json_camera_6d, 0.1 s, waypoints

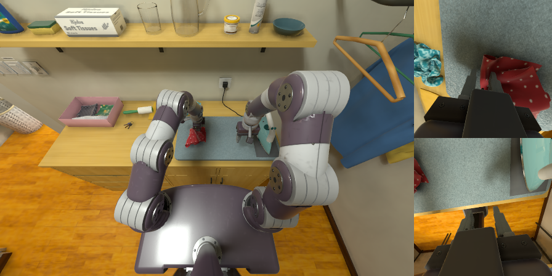R 188 8 716, 0 54 84, 100 -2 1, 46. L -59 -73 925, 0 32 95, 0 95 -32, 30. Base. Head 0 57. Camera 1679, 0 -54 -84
{"right": {"position": [0.188, 0.008, 0.716], "rotation": [-0.025, -0.844, 0.536, 1.000, -0.024, 0.009], "gripper": 0.046}, "left": {"position": [-0.059, -0.073, 0.925], "rotation": [1.000, 0.000, 0.002, 0.001, 0.947, -0.322], "gripper": 0.030}, "base": [0.000, 0.000, 0.000], "head": [0.001, 1.000]}

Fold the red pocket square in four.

{"right": {"position": [0.188, 0.008, 0.716], "rotation": [-0.022, -0.845, 0.534, 1.000, -0.022, 0.006], "gripper": 0.046}, "left": {"position": [-0.059, -0.097, 0.890], "rotation": [1.000, 0.000, 0.001, 0.001, 0.947, -0.322], "gripper": 0.030}, "base": [0.000, -0.001, 0.000], "head": [0.003, 0.997]}
